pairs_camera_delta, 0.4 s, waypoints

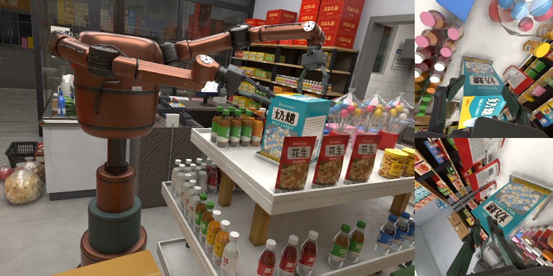R 227 -153 1036, 91 40 7, -35 71 61, 20. L 467 -204 1241, -11 99 -13, 67 -2 -74, 100. Camera 1585, 12 -95 -30

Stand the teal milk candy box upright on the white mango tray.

R: position x=-50 y=-64 z=-35 rotation rx=+0.1 ry=-0.3 rz=-0.1 grip=+58 | L: position x=-9 y=-82 z=+24 grip=-1
